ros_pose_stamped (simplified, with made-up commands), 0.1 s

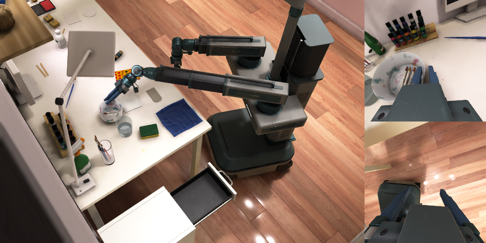R 466 -275 677, 0 0 -100, 0 -100 0, 80. L 910 -47 801, 82 32 -48, 25 -95 -20, 17. Camera 805 1230 2432, -14 -54 -83, -97 22 1
right_pose: {position: {x: 0.4658, y: -0.2750, z: 0.6772}, orientation: {x: -1.000, y: 0.000, z: 0.001, w: 0.000}}
right_gripper: {position: 0.0800}
left_pose: {position: {x: 0.9105, y: -0.0474, z: 0.8008}, orientation: {x: -0.858, y: -0.061, z: -0.487, w: 0.152}}
left_gripper: {position: 0.0173}

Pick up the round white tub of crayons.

right_pose: {position: {x: 0.4657, y: -0.2751, z: 0.6774}, orientation: {x: -1.000, y: 0.000, z: 0.000, w: 0.000}}
left_pose: {position: {x: 0.9135, y: -0.0432, z: 0.8020}, orientation: {x: -0.856, y: -0.065, z: -0.491, w: 0.146}}
left_gripper: {position: 0.0332}
